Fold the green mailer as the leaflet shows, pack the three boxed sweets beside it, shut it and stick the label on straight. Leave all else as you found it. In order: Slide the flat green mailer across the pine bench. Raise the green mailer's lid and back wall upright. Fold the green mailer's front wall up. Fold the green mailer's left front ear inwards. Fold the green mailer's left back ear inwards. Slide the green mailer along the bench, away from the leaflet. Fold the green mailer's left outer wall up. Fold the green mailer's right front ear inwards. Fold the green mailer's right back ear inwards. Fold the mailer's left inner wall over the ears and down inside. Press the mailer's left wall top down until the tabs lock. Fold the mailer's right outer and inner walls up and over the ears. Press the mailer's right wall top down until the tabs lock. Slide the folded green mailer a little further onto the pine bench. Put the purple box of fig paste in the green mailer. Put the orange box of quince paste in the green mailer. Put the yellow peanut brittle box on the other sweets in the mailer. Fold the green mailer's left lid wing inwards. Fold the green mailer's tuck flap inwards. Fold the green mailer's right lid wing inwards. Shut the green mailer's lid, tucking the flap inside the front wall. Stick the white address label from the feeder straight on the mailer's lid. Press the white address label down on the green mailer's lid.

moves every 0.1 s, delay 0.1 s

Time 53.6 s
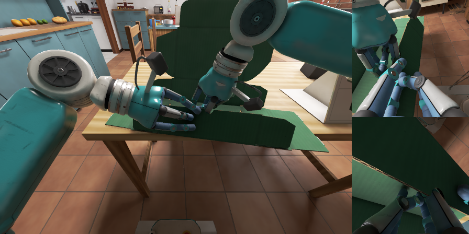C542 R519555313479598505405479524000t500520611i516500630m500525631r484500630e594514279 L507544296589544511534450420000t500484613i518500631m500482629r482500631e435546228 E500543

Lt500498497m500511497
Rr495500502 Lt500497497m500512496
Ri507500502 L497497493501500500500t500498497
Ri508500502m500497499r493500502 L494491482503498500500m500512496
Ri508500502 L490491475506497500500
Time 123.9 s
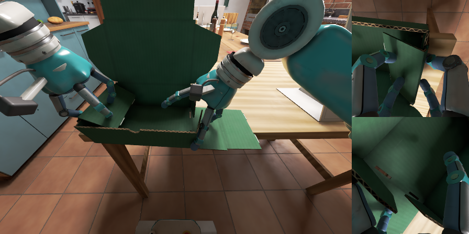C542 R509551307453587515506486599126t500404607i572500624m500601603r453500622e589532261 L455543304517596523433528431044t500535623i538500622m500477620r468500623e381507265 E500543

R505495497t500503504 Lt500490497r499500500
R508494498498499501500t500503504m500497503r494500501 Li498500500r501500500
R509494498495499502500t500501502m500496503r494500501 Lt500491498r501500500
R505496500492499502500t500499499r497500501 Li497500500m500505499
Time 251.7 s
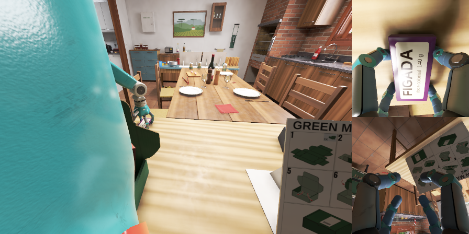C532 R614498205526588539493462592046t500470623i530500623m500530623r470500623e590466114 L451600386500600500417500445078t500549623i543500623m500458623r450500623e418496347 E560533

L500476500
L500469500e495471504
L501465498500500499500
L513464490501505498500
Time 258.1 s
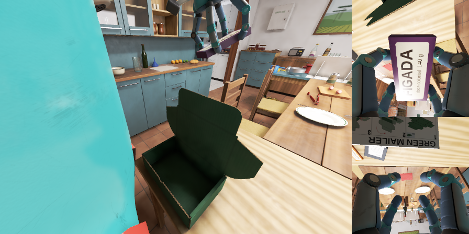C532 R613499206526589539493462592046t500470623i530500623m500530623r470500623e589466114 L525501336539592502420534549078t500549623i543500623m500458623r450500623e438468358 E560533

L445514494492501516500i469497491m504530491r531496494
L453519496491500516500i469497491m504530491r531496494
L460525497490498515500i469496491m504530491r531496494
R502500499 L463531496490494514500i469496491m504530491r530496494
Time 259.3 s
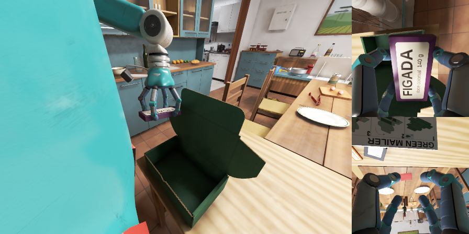C532 R613499206526588539493462592046t500470623i530500623m500530623r470500623e591466115 L488552327500598479401503515078t500549623i543500623m500458623r450500623e421476352 E560533

L516546485511494501500i469496491m504531491r530496495
L520544484514497500500i469496491m504531491r530496495
L519538484514498499500i469496491m504531491r530496495
L512521490509499499500i469496491m504531491r530496495
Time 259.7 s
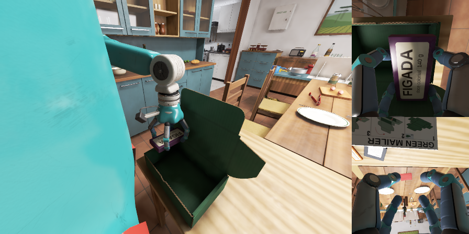C532 R613499206526588539493462592046t500470623i530500623m500530623r470500623e591466115 L495570321499600494400500509078t500549623i543500623m500458623r450500623e428497351 E560533

Li469496491m504531491r530496495
Li469496491m504531491r530496495
L499498500i469496491m504531491r530496495
Li469496491m504531491r530496495
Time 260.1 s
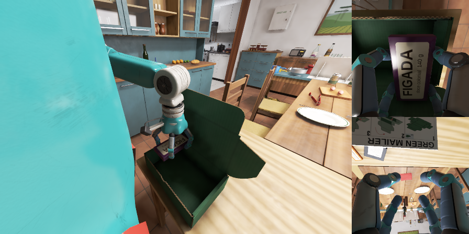C532 R613499206526588539493462592046t500470623i530500623m500530623r470500623e591466115 L497573320500600500400500509078t500549623i543500623m500458623r450500623e432505349 E560533

Li469496491m504531491r530496495
L499508499i469496491m504531491r530496495
L498522498i469496491m504531491r530496495
L497531498i469496491m504531491r530496495
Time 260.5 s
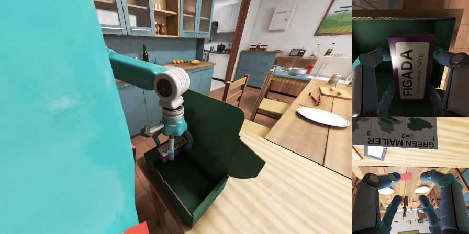C532 R613499206526588539493462592046t500470623i530500623m500530623r470500623e591466115 L497576320500600500400500509078t500549623i543500623m500458623r450500623e432506349 E560533

L499533499i469496491m504531491r530496495
L500533500i469496491m504531491r530496495
L500532500i469496491m504531491r530496495
L499526500i469496491m504531491r529496495
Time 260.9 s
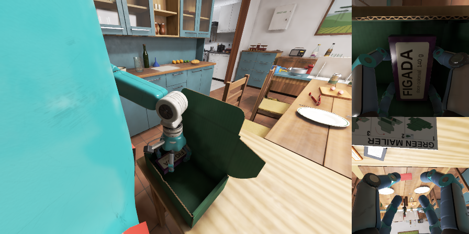C532 R613499206526588539493462592046t500470623i530500623m500530623r470500623e591466115 L496593319500600500400500509078t500549623i543500623m500458623r450500623e432515343 E560533

L500517500i469496491m504531491r529496495
L500511500t500480497i469496491m504531491r529496495
L499508500i469496491m504531491r529496495
L499504499i469496491m504531491r529495495
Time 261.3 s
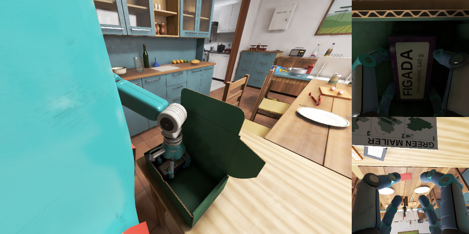C532 R613499206526588539493462592046t500470623i530500623m500530623r470500623e591466115 L496600319500600500400500509078t500550623i543500623m500458623r450500623e433518342 E560533

Li468496491m504531491r529495495
Li468496491m505530492r529495495
L500499500i469496491m505531491r529495495
Lt500481497i471497492m503529492r528497495
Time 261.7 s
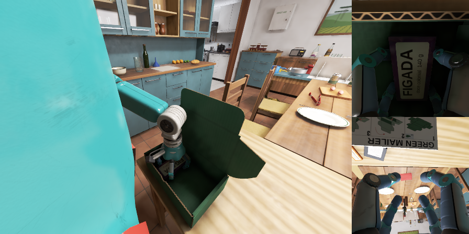C532 R613499206526588539493462592046t500470623i530500623m500530623r470500623e591466115 L496601319500600500400500509078t500550623i542500623m500458623r450500623e433519341 E560533

Lt500491499i486498498m502515498r514498499
Lt500501500i500500501m500500501r500500501
Lt500501500i501500500m500498500r499500500
Lt500502500i502500500m500497500r498500500
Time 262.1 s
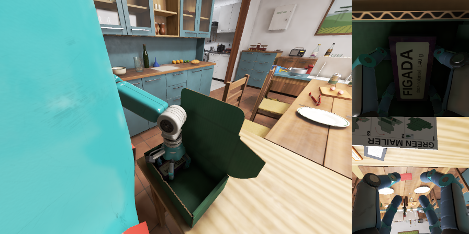C532 R613499206526588539493462592046t500470623i530500623m500530623r470500623e591466115 L496600319500600500400500509082t500552623i544500623m500456623r448500623e433519341 E560533

Lt500503500i503500500m500497500r497500500
Lt500508500i513500500m500487500r492500500
Lt500516500i522500499m500477499r483500499
Lt500512500i524500498m500476498r488500500
Lt500504500i511500499r496500500
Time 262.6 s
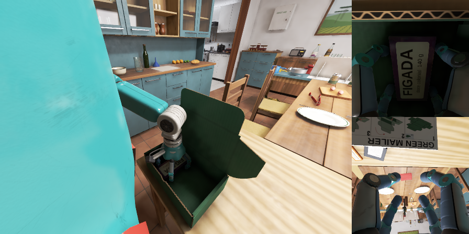C532 R613499206526588539493462592046t500470623i530500623m500530623r470500623e591466115 L496600319500600500400500509110t500564623i560500624m500440624r436500623e433519341 E560533

Li501500500m500498500
Li496500501m500504501r503500500
Lt500499500
L500494500
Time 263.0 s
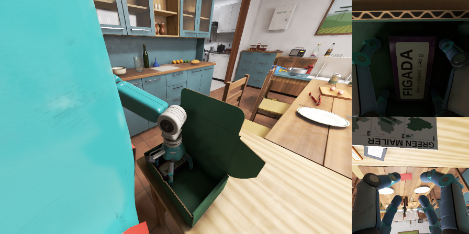C532 R613499206526588539493462592046t500470623i530500623m500530623r470500623e591466115 L496601319500600500400500509117t500564623i565500623m500434623r436500623e433519341 E560533

L500487500i499500500m500502500
L499477500
L499467499
L499458499
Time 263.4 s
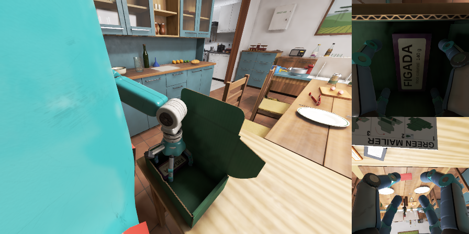C532 R613499206526588539493462592046t500470623i530500623m500530623r470500623e591466115 L496593319500600500400500509114t500564623i564500623m500436623r436500623e432516343 E560533

L499452500
L492454507499500502500
L481461518497502505500
L476465525496502506500
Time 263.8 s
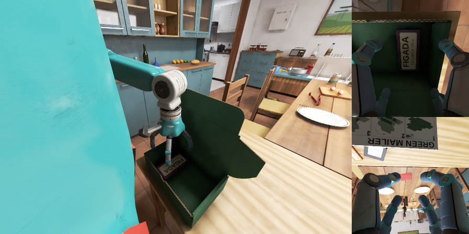C532 R613499206526588539493462592046t500470623i530500623m500530623r470500623e591466115 L492572323497600498401497510114t500564623i564500623m500436623r436500623e429501350 E560533

L475465527496502506500
L478464528496502505500
L481463528497501504500
L485462528
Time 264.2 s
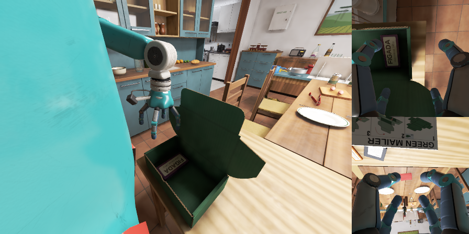C532 R613499206526588539493462592046t500470623i530500623m500530623r470500623e591466115 L483559334490599493401491513114t500564623i564500623m500436623r436500623e423483352 E560533

L489460528500501500500
L496458527502501498500
L504457525504500495500
L513458520505500492500
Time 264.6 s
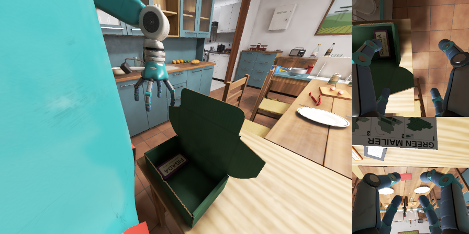C532 R613499206526588539493462592046t500470623i530500623m500530623r470500623e591466115 L480539347493600496401493513114t500564623i564500623m500436623r436500623e420453349 E560533

L522460514506500489500
L529463508507501488500
L534466502507503487500
L538469496506505486500
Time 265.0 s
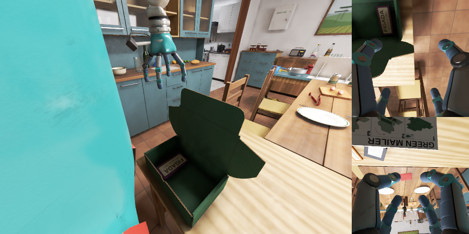C532 R613499206526588539493462592046t500470623i530500623m500530623r470500623e591466115 L491524352508600505401507515114t500564623i564500623m500436623r436500623e420443345 E560533

L539472492506506487500
L539474488505507488500e508536517
L540475486504509488500e515540519
L540475483503511489500
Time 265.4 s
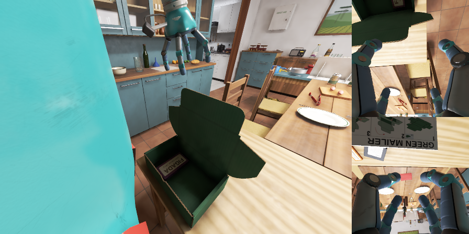C532 R613498206526588539493462592046t500470623i530500623m500530623r470500623e591466115 L509512348528595511406524526114t500564623i564500623m500436623r436500623e422452350 E560533

L538476481503512490500
R499499499 L537476479502513491500
L537476477501514492500
L527482482501511494500
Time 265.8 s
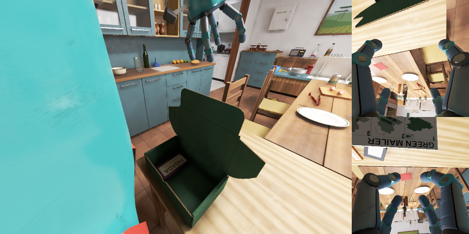C532 R613499206526588539493462592046t500470623i530500623m500530623r470500623e591466115 L527502340543590508417536544114t500564623i564500623m500436623r436500623e435467357 E560533

L511492492
hold
hold
hold
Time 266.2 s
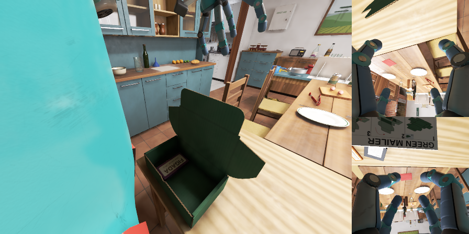C532 R613499206526588539493462592046t500470623i530500623m500530623r470500623e591466115 L532499337547588505422538549114t500564623i564500623m500436623r436500623e443471359 E560533

R500499500
hold
hold
hold
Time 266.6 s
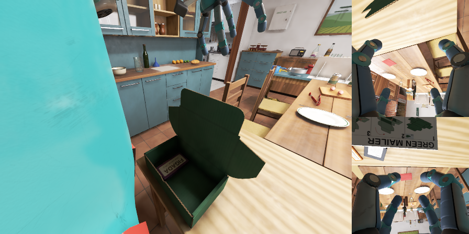C532 R613499206526588539493462592046t500470623i530500623m500530623r470500623e591466115 L532499337547588505422538549114t500564623i564500623m500436623r436500623e442471359 E560533

hold
L499499499
B500501504
B500501512
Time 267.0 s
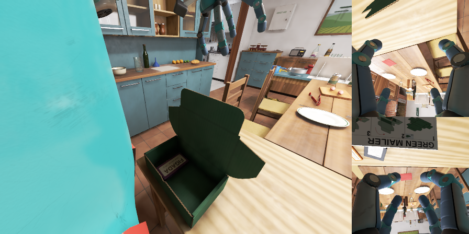C532 R613499206526588539493462592046t500470623i530500623m500530623r470500623e591466115 L532499336547588505422538549114t500564623i564500623m500436623r436500623e442471359 E560533

B500501522
B500501531
R499498500 L498499500 B500502538
B500503545
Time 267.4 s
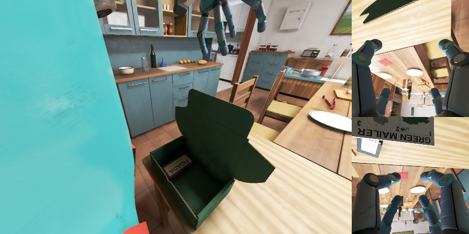C532 R613499206526588539493462592046t500470623i530500623m500530623r470500623e589466113 L532499336547588505422538549114t500564623i564500623m500436623r436500623e444471360 E560533

B499504551
R500499501 B499505557
R499499500 B500507563
L499499500 B500508567
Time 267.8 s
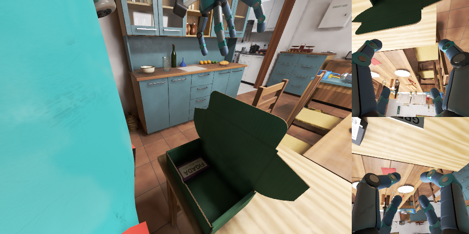C532 R613499206526588539493462592046t500470623i530500623m500530623r470500623e591467115 L532499337547588505422538549114t500564623i564500623m500436623r436500623e442471359 E560533

B499510571
B500512575
L499498499 B500514577
R500499501 B500516578
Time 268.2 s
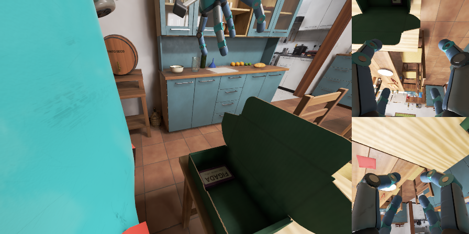C532 R613499206526588539493462592046t500470623i530500623m500530623r470500623e588467113 L532499337547588505422538549114t500564623i564500623m500436623r436500623e446471360 E560533

R500499501 B501518582
L499499500 B503521583
B503523579
L500499501 B504525576
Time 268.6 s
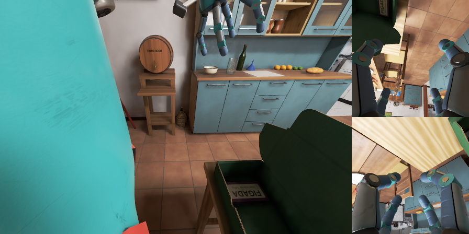C532 R613499206526588539493462592046t500470623i530500623m500530623r470500623e588467112 L532499337547588505422538549114t500564623i564500623m500436623r436500623e446471360 E560533

B504527573
B504529565
B504531559
B504533557
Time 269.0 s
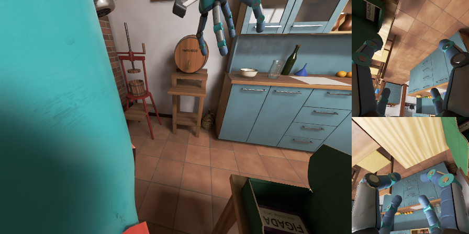C532 R613499206526588539493462592046t500470623i530500623m500530623r470500623e588467112 L532499337547588505422538549114t500564623i564500623m500436623r436500623e445471360 E560533

B504535548
B503537540
R499499499 B502538532
B501540531
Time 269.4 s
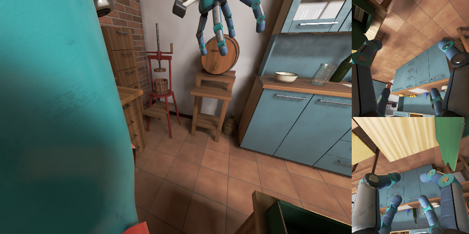C532 R613499206526588539493462592046t500470623i530500623m500530623r470500623e590467114 L532499337547588505422538549114t500564623i564500623m500436623r436500623e443471359 E560533

L500499500 B500541528
B500542521
B500543518
B500544510
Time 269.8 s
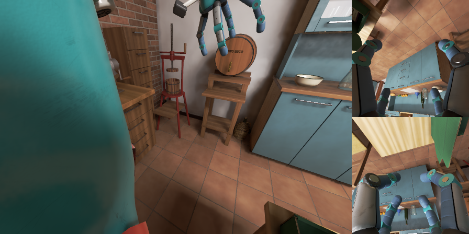C532 R613499206526588539493462592046t500470623i530500623m500530623r470500623e590467114 L532499337547588505422538549114t500564623i564500623m500436623r436500623e443471359 E560533

R500499499 L500499499 B498545500
B494545504
B488544523
B482542550
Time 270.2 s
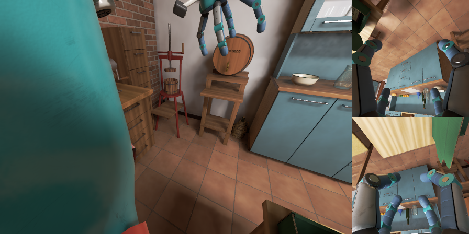C532 R613499206526588539493462592046t500470623i530500623m500530623r470500623e591466115 L532499337547588505422538549114t500564623i564500623m500436623r436500623e442471359 E560533

R497497501 L497498500 B477541565
B472541575
R500499500 L499499500 B467542584
R500500500 L498499500 B463542592
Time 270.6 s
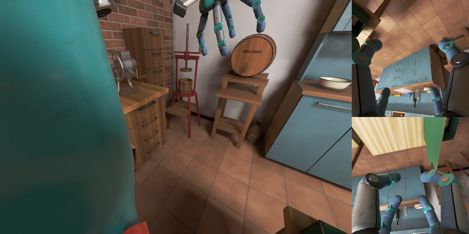C532 R613499206526588539493462592046t500470623i530500623m500530623r470500623e591467115 L532499337547588505422538549114t500564623i564500623m500436623r436500623e441471359 E560533

R499499500 B460542598
B457543601
B455544605
B455545607
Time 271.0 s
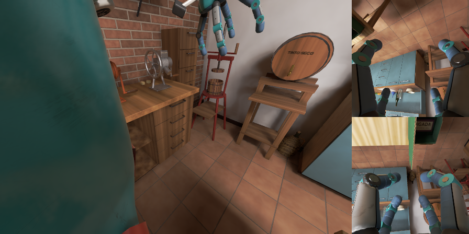C532 R613499207526588539493462592046t500470623i530500623m500530623r470500623e590467114 L531499337547588505422538549114t500564623i564500623m500436623r436500623e447471361 E560533

R499499500500499500500 B456546606
B456547604
B458548601
B461550595
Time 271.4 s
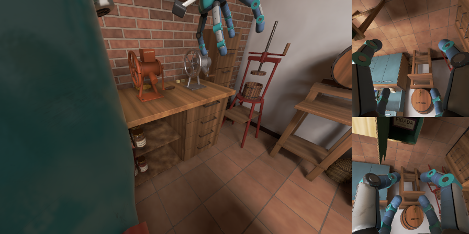C532 R613499207526588539492462592046t500470623i530500623m500530623r470500623e592467116 L531499337547588505422538549114t500564623i564500623m500436623r436500623e441471359 E560533

B465551587
R501499499 B470553580
B476554571
L501499500 B483555560
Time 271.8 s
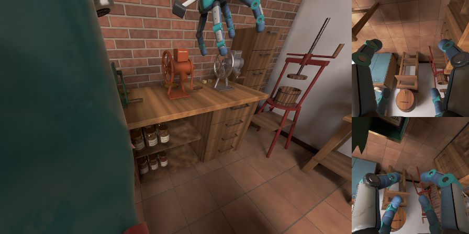C532 R613499206526588539492462592046t500470623i530500623m500530623r470500623e591467115 L531499337547588505422538549114t500564623i564500623m500436623r436500623e445471360 E560533

B491556548
R500499500500501500500 B498556538
R501500500
L501499500
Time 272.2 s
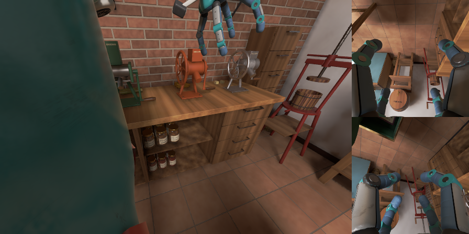C532 R613499206526588539493462592046t500470623i530500623m500530623r470500623e590467114 L531499337547588505422538549114t500564623i564500623m500436623r436500623e444471360 E560533

hold
R500499498 L502499499
hold
hold
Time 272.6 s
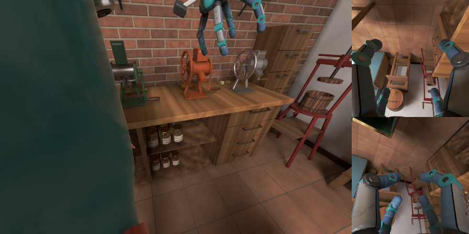C532 R613499206526589539493462592046t500470623i530500623m500530623r470500623e592467116 L532499337547588505422538549114t500564623i564500623m500436623r436500623e440471358 E560533

hold
hold
hold
B499500496
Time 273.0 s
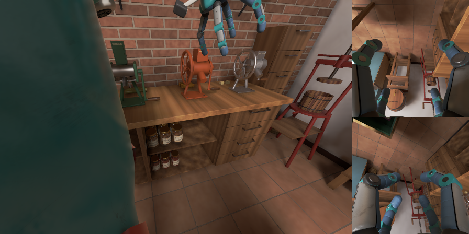C532 R613499206526588539493462592046t500470623i530500623m500530623r470500623e591467115 L532499337547588505422538549114t500564623i564500623m500436623r436500623e442471359 E560533

B497501487
B496501476
B493502465
R503501500 L504500500 B488501465
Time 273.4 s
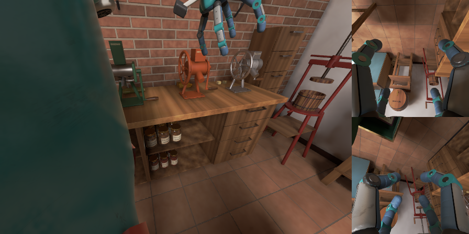C532 R613499206526588539493462592046t500470623i530500623m500530623r470500623e593467117 L532499337547588505422539549114t500564623i564500623m500436623r436500623e441471359 E560533

B483501462
R496497499 B479499457
B475498448
R500499498 L501499499 B472497435
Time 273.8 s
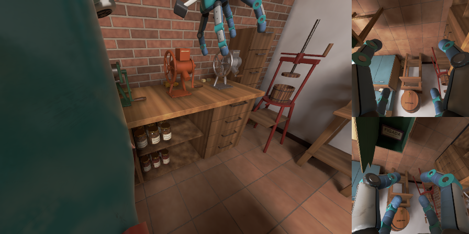C532 R613499206526588539493462592046t500470623i530500623m500530623r470500623e591467115 L532499337547588505422538549114t500564623i564500623m500436623r436500623e442471359 E560533

L502499499 B470497423
B468496415
B466495409
R500499499 L500499500 B465494400
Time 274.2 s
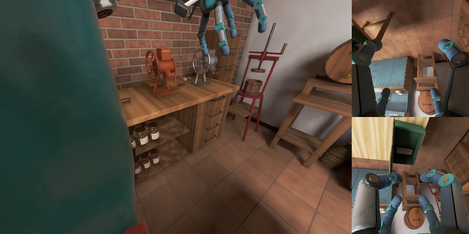C532 R613499206526588539493462592046t500470623i530500623m500530623r470500623e594466118 L532499337547588505422538549114t500564623i564500623m500436623r436500623e441471359 E560533

B465493393
R500499499500501500500 B466492392
L500499500 B467491394
B469489398
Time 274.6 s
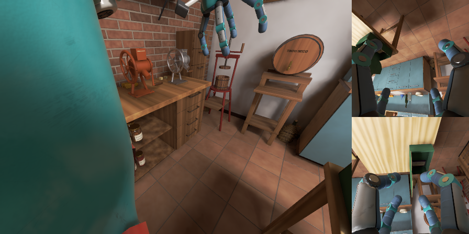C532 R613499205526588539493462592046t500470623i530500623m500530623r470500623e590466114 L533499337547588505422538549114t500564623i564500623m500436623r436500623e443471359 E560533

B472488404
B475486410
B479486416
R500499501 L499499501 B483485425
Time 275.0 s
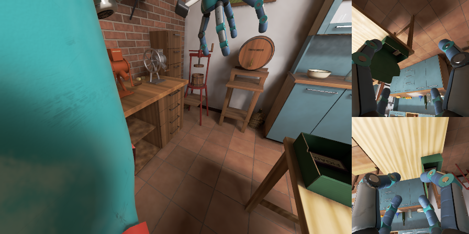C532 R613499205526588539493462592046t500470623i530500623m500530623r470500623e593466117 L533499336547588505422538549114t500564623i564500623m500436623r436500623e442471359 E560533

B487484434
B491483443
R501499501 B495482456
R501499501500499500500 L500499500 B499481469
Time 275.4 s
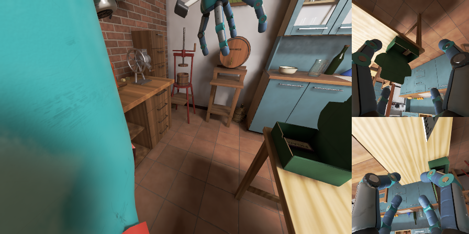C532 R613499205526588539493462592046t500470623i530500623m500530623r470500623e591466115 L532499337547588505422538549114t500564623i564500623m500436623r436500623e443471359 E560533

R501499502 B502481474
B502480470
R500499500 B501479465
B501478466
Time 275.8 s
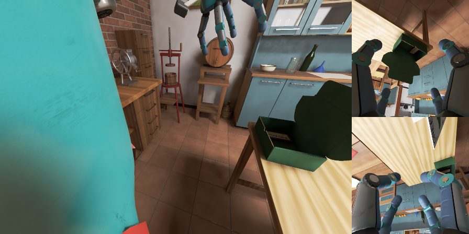C532 R613499206526588539493462592046t500470623i530500623m500530623r470500623e591466115 L532499337547588505422538549114t500564623i564500623m500436623r436500623e443471359 E560533

B502477478
hold
R500499501 L499499501
hold
